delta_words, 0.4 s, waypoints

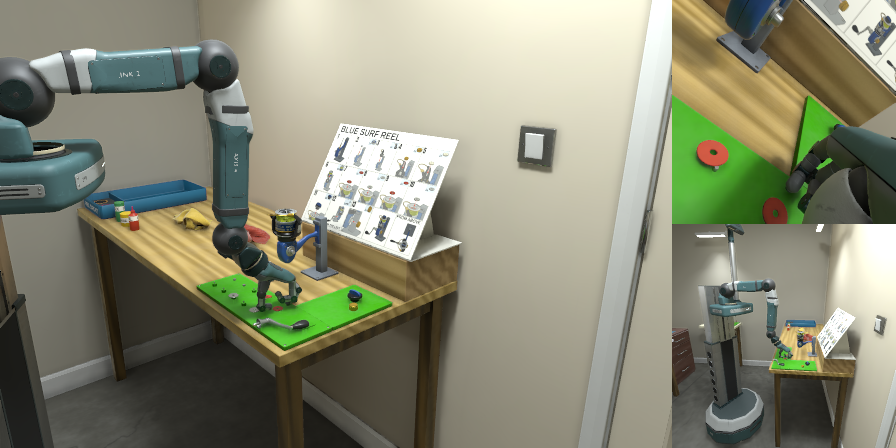R -139 581 1150, 0 100 0, 87 0 49, 20, tips 16 22 106, 17 72 107, 6 43 74. Base. Camera 1391, 0 30 95, 100 0 0

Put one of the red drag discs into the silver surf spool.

R down 5 tipaway 0 close 4t501505501i500496501m500500500 B500500500
